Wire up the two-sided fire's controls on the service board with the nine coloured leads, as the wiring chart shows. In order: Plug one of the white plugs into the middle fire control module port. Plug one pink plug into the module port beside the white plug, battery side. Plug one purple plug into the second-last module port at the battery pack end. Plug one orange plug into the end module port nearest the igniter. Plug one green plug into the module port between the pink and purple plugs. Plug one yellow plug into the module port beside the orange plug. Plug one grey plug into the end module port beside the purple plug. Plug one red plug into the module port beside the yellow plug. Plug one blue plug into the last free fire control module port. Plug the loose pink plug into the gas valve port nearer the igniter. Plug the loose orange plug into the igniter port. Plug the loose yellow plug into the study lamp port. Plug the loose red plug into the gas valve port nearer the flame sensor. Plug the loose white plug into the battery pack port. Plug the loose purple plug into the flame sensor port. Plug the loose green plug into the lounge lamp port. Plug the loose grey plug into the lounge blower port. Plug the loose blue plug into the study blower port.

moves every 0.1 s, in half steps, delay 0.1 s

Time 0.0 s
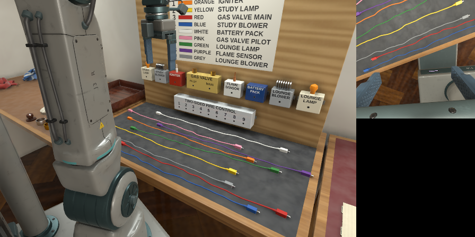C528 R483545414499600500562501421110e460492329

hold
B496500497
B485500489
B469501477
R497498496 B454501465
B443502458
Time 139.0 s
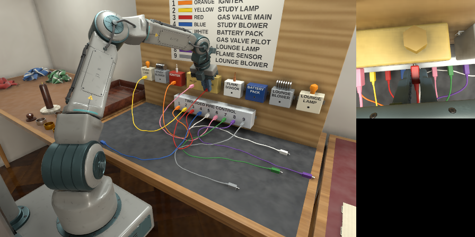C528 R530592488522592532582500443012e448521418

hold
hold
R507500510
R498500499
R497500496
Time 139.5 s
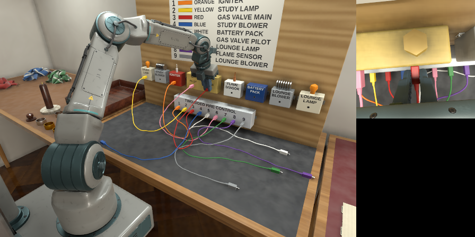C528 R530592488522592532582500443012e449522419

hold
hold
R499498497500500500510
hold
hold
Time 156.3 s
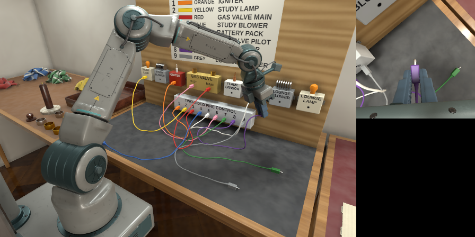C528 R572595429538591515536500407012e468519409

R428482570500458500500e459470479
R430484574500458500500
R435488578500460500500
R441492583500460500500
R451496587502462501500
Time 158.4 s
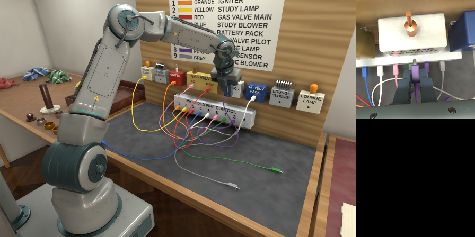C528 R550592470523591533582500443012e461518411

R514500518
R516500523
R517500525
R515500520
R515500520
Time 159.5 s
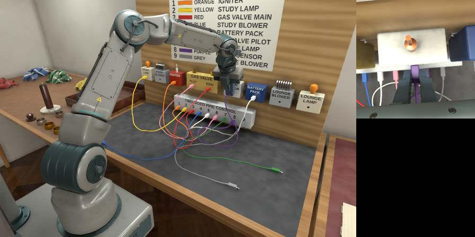C528 R553592472522592532582500443012e464521413

hold
R498498499500500500510
hold
hold
hold
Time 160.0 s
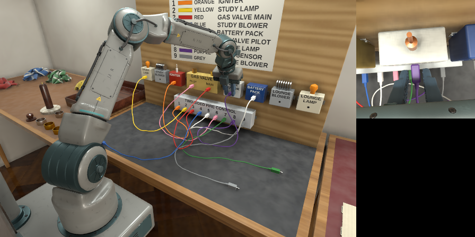C528 R552591472523591533582500443022e463520412

hold
hold
R491478481500504500500
R483456461500510500500
R475450435503522499500e449456467
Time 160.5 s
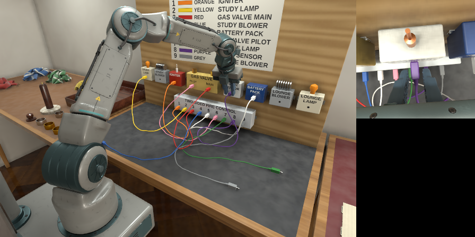C528 R551589470524591533581500441022e462519411

R475466422504534497500
R475486411502540496500
R476496405502540496500
R484510402502540496500
R496520405502542496500
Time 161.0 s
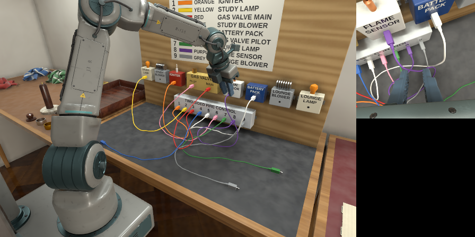C528 R546583449535590527560500420022e448508402

R511532410502542496500e479498503
R526540415502540496500
R538548423500540496500
R550550431500540496500
R557554438500542496500
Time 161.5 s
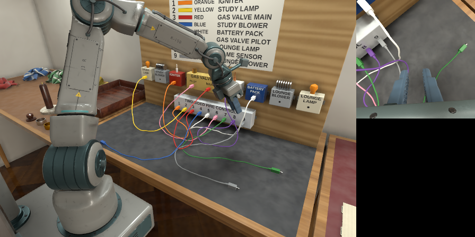C528 R551593428545588514528500404022e445507402

R564554444500542496500
R564556448500540496500
R562556452500540496500e550566559
R559560450500540496500e551572557
R555562448498540495500e551578552
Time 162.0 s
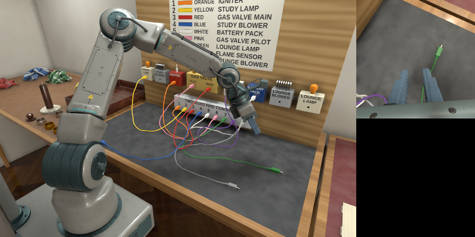C528 R567607414550586496493500400022e456520415

R551564447498540495500e551580546
R547566447498540495500e551584542
R538566452498538495500e545580536
R527560455500534496500e537574528
R514538471499520497500
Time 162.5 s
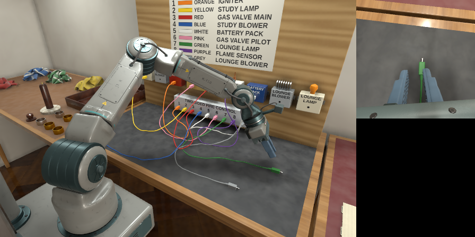C528 R579623402549584478459500409022e469540426

hold
hold
R500498500500500500500
hold
hold
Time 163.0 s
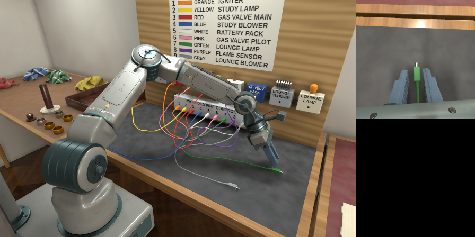C528 R580627399548584475454500411022e471546429

R501522498500504500500
R504544497500506500500
R504548497
R501534498
R500522500
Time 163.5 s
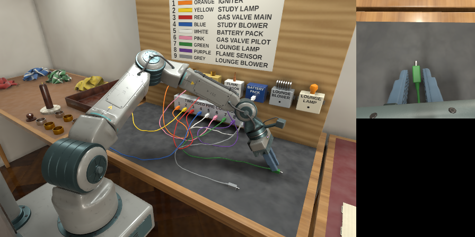C528 R581634399547584473452499413022e474550430

R499518502
R500510500
hold
hold
R500504500500500500478
hold
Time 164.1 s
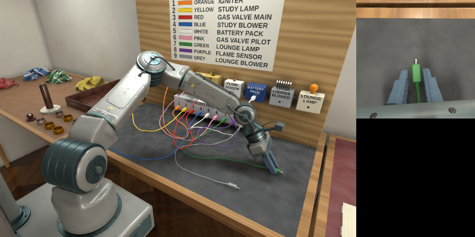C528 R581636399548584474452500412022e474552430

hold
hold
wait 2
R503482499499494502500
R505458503499486502500
R508442506500474500500
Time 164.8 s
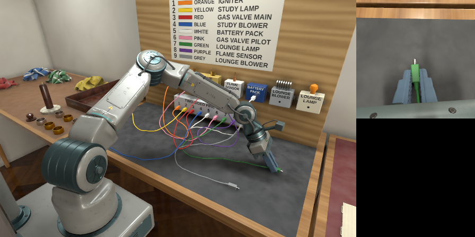C528 R581634399548584475454500411012e474551430

R509442509500466500500
R512446512502462501500e504422449
R514446513502460501500
R514446513500460500500
R514446513500460500500
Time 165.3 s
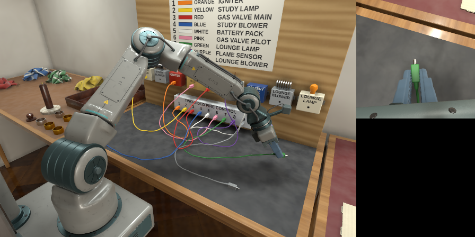C528 R584620402554584491483500401012e475533418

R515446516500462500500
R515448516502462501500
R517448517502460501500
R518448517500460500500
R521450516500460500500
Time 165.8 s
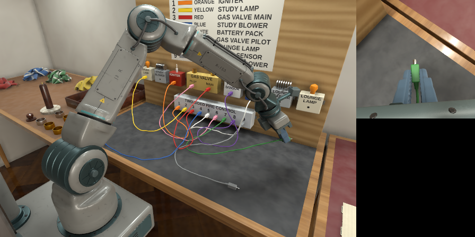C528 R588607405554584510517500401012e478518402

R523452517500462500500
R526454514500462500500
R527456517500460500500
R533462520502460501500e537510473
R538466518502462501500e543518478
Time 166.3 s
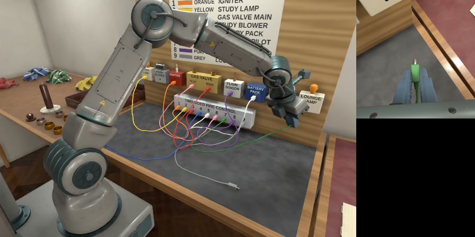C528 R594595410548584527549500413012e483514390

R541476526500462500500
R541484530500460500500
R540492536500460500500
R539500540502462501500
R535504543502474501500
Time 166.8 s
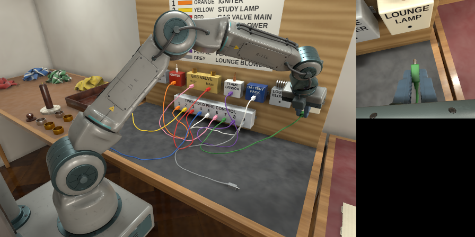C528 R604590417536584541576500435012e496522386

R534506540500484500500
R523504526501494498500
hold
hold
R498498499500500500500
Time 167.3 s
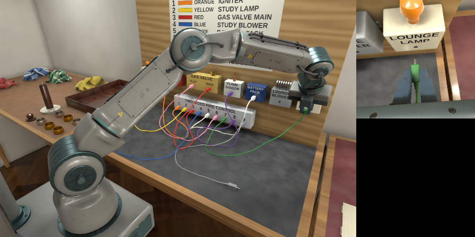C528 R609591424531584545582500443012e505531385

hold
hold
hold
R511500510
R522498519
R523500522
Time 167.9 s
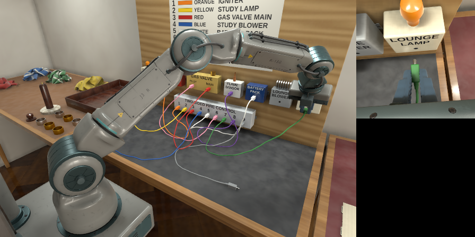C528 R610591425531584545582500443012e505531385

R516500518
R514498518
R515498520
R519498522
R520498527
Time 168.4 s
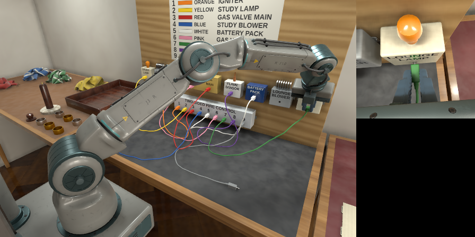C528 R614591429530585544582501443012e510539386

hold
hold
R515498520
hold
hold
R507500510
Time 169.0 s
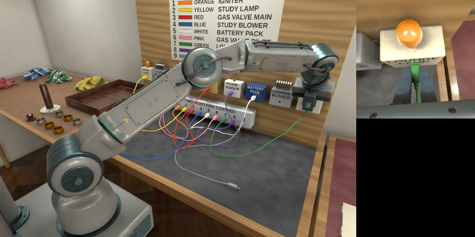C528 R614591430529585543582501443012e512542386

R498500499
R497500496
hold
R498498499
hold
R498498499
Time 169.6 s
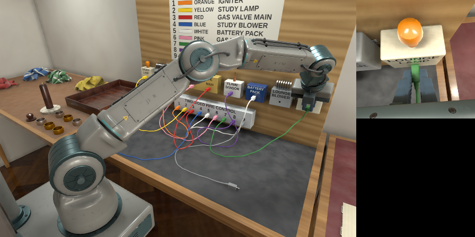C528 R614591430531584545582500443012e510538387

R499498497500500500510
hold
hold
hold
hold
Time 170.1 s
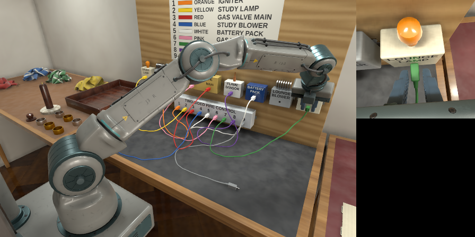C528 R614591429531584545582500443022e510538386

R497500501
hold
R499500502
hold
R499496497
R486478482500504500500
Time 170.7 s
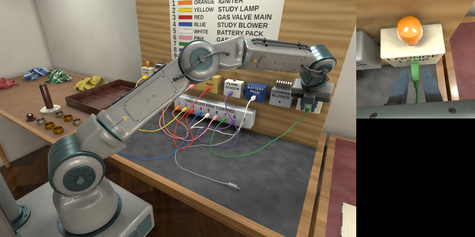C528 R614591429531584545582500443022e510538386

R470460464499510502500
R452456447497522501500e434424505
R439468436496534503500e418418510
R433486431496540503500e411420511
R429498430496542503500e415430507
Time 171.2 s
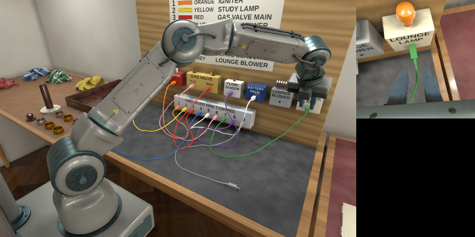C528 R606584420536585539573500432022e498524387

R427514433496542505500e420444507
R425522439496542505500e424454507
R424530445497542505500e430462509
R422536450497542505500e432470513
R421544457497542505500e439478518
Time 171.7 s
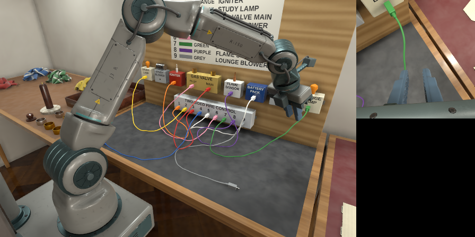C528 R588587403545586522544500410022e478510388

R421548461497540505500e443486522
R424552465498540504500
R425554467498542504500
R423556471497542505500
R423558471499542506500
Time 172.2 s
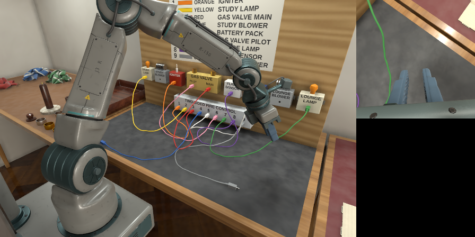C528 R568599393547588505509501400022e464506393

R425562472500542504500
R428564471500542504500
R429566472500540504500
R434568471500540504500
R440566472500540504500e491540553
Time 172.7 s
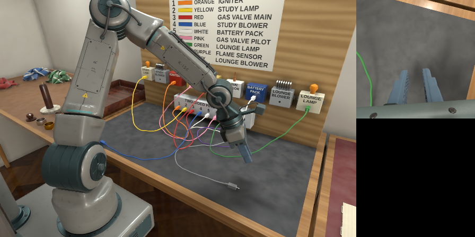C528 R550615386542590489473501404022e455511404

R449562476500534504500e498538547
R467540485501522503500
hold
hold
hold
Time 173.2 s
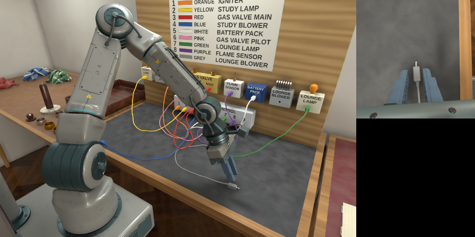C528 R539627380536591480451500413022e454517412

R497522501500502500500
R496544500
R498548499
R500534500500502500500
R498522499
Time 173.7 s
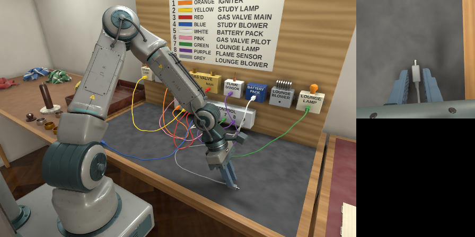C528 R539634381536591479450500413022e459519413

R499516502
R500510500
hold
hold
R500504500499498502478
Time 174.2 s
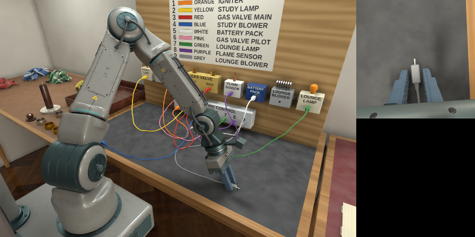C528 R539637381536591479449500414022e461519413

hold
hold
hold
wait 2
R505478503500494500500
R511452510500486500500
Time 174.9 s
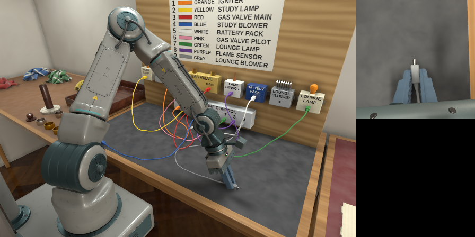C528 R539637381536591480450500414012e461519412

R518430517500476500500
R522424524500466500500
R529424529500460500500
R530428531500460500500e481464456
R533432538500460500500
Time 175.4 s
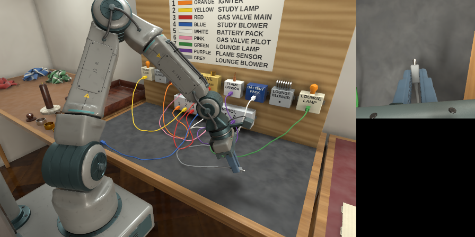C528 R543621385539591488471500404012e455511404

R536434541500460500500
R540436543500460500500
R541442545500460500500
R544448552500460500500
R547454551500460500500
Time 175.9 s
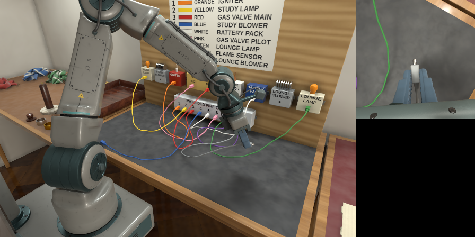C528 R552605396541591502505500400012e454504394

R550460554502460501500
R553466556502460501500
R554472558500460500500e546516506
R556476559500460500500e548522511
R555480561500460500500
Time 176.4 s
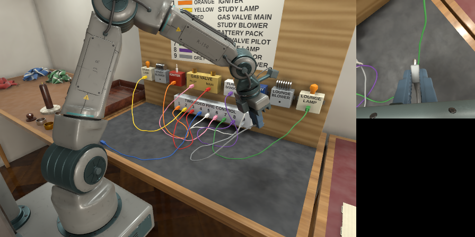C528 R565595410537591516539500408012e463505391

R556482559502462501500
R555488561502460501500
R555490563503460499500
R553496562501460498500
R551500561501464498500
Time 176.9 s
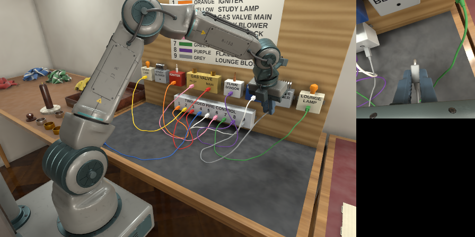C528 R579591425529592528569500427012e478513394

R546504557500474500500
R542506548500484500500
R524504529
hold
hold
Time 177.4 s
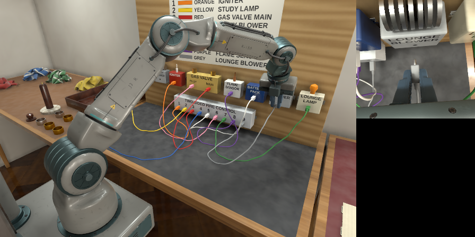C528 R589591438523592533582500443012e492525397

R500500500
hold
R500500500
hold
hold
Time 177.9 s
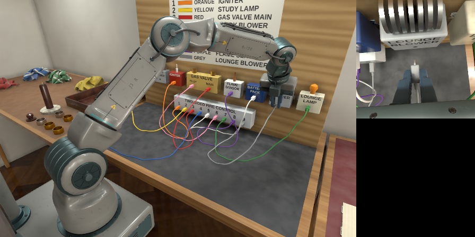C528 R589591438523591533582500443012e492525397

hold
R509500509
R518500517
R521502521
R516502518
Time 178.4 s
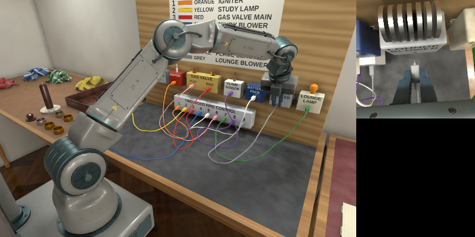C528 R591591441523592533582500443012e493527397

R514498518
R516500518
R518498524503500499500
R520500527
R519500525
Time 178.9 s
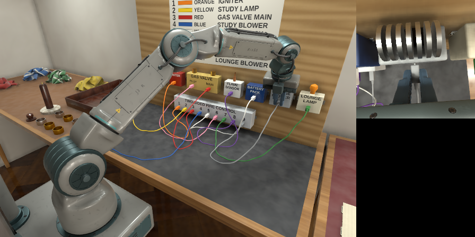C528 R594591444522592532582501443012e498532398

hold
hold
R515500520
R513500519
R507500510e488492508
R500500500
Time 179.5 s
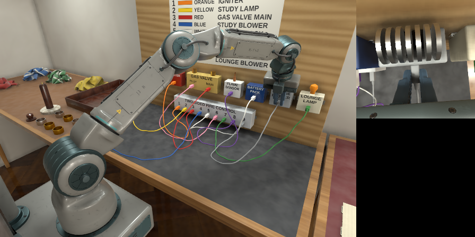C528 R594591444521592532582501443012e499534398

R497500496
hold
R498498499
hold
hold
